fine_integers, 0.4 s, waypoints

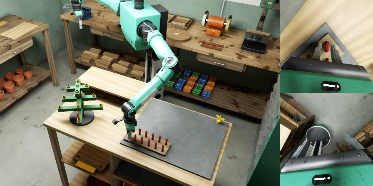R 462 -278 368, 0 0 -100, 0 -100 0, 110. L 440 744 61, 0 0 -100, -18 -98 0, 28. Base. Camera 881 1820 1319, -33 -71 -62, -91 41 2
46195,-27848,36796,31411,-1,-38,11000,43976,74380,6131,31244,-2859,8,2809,0,0,0

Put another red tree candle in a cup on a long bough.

46172,-27877,36803,31423,-3,-36,11000,44026,74309,5530,31255,-2844,38,2809,4,-4,0
